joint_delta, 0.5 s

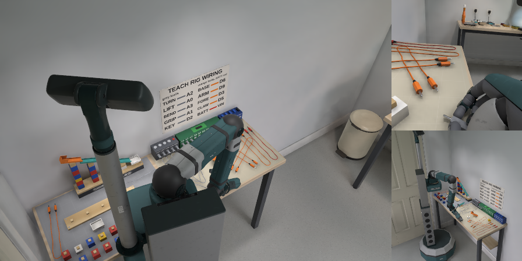R joints 61 82 115 -66 50, 306 -373 -3, 57 -8 -82, -15 -99 0, 0, tips 18 35 105, 19 57 107, 6 44 69. Torso joints 796. Base. Camera -613 160 1449, 66 -24 -71, -34 -94 1

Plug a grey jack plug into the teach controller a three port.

R500500499500501499t500506498i500492496m500500494 B500500500
